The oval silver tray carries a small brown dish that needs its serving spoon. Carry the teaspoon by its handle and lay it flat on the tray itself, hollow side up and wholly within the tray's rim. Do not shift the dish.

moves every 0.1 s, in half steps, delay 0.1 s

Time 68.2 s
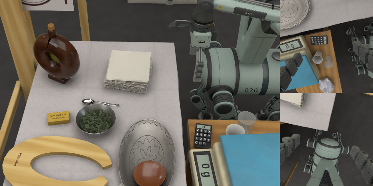C547 R533706574500600500500500600116e561660653 L550710476500600500500500600116e633662468

hold
L487504500
L468508503500502500484
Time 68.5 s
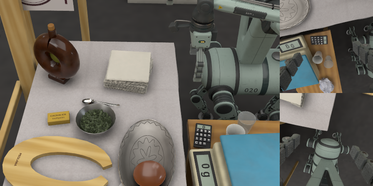C547 R533706574500600500500500600116e561660653 L548710476500600500500500600116e633662469

L441514506500502503500
L418522509500502503469
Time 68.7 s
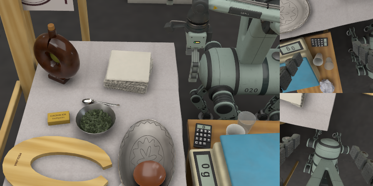C547 R533706574500600500500500600116e561660653 L543711477500600500501500600116e627660470

L407528511500502503500
L404530511500502503460
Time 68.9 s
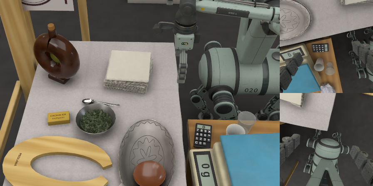C547 R533706574500600500500500600116e561660653 L530715478500600500502500600103e618658472

L406532509499502504461
L406536509499504504460
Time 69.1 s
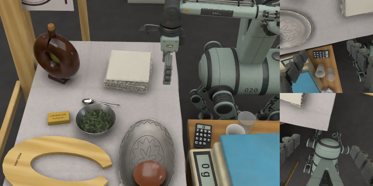C547 R533706574500600500500500600116e561660653 L522718479499600500503500600082e608658476

L407538511499504504472
L407540511501502506471e419526522
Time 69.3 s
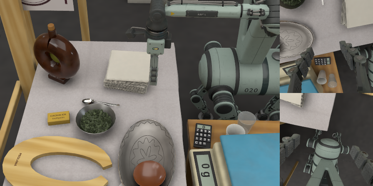C547 R533706574500600500500500600116e561660653 L512722480499600500504500600054e598659479

L408542509501502506500e422544514
L412548507499502504475e424548518
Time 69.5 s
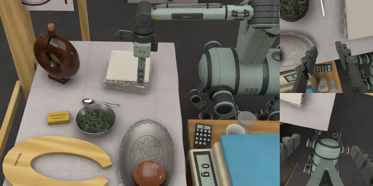C547 R533706574500600500500500600116e561660653 L500728482498600501505499600036e589664481

L416554509499502504500
L417556511499502504485
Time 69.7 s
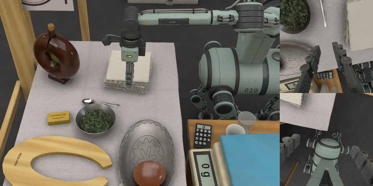C547 R533706574500600500500500600116e561660653 L491734483497600501506500600020e580669485

L421562509501502506500
L428570506501502506500
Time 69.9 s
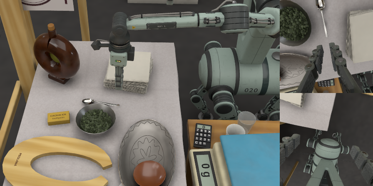C547 R533706574500600500500500600116e561660653 L484739484496600501507499600017e571674490

L442570504499502504500
L462564504499504504500
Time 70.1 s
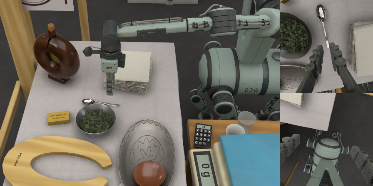C547 R533706574500600500500500600116e561660653 L478747484496600501508499600017e565680493

L479548502
L490532500499502504500
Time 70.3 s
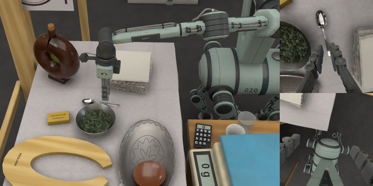C547 R533706574500600500500500600116e561660653 L475753485495600501509499600017e563684494

L496518499
L501506498499500502500
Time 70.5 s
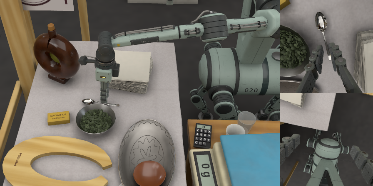C547 R533706574500600500500500600116e561660653 L475755485494600501510499600017e563685494

hold
hold
